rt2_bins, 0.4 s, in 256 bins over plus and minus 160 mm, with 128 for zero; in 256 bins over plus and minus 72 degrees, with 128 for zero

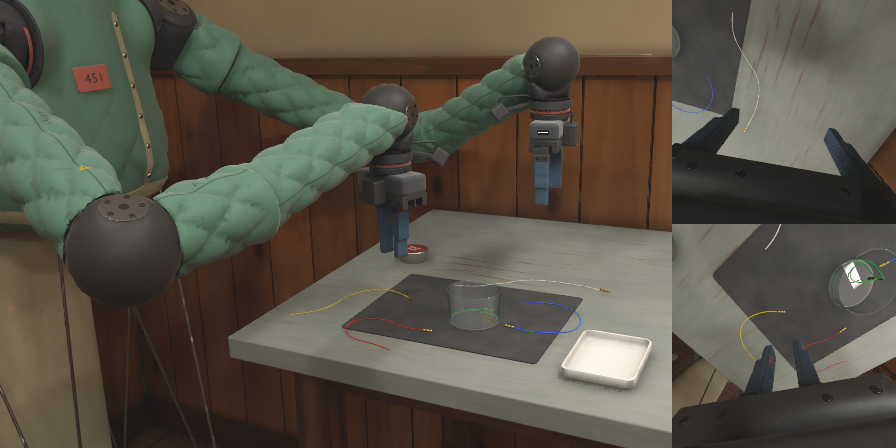R 650 31 100, 1 -1 -100, 87 -49 1, 24. L 843 264 146, 0 0 -100, 0 100 0, 110. Camera 1086 -1061 487, -42 86 -28, 90 42 -6

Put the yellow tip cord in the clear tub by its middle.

0 77 143 89 128 128 128 199 128 128 128 128 128 128 0
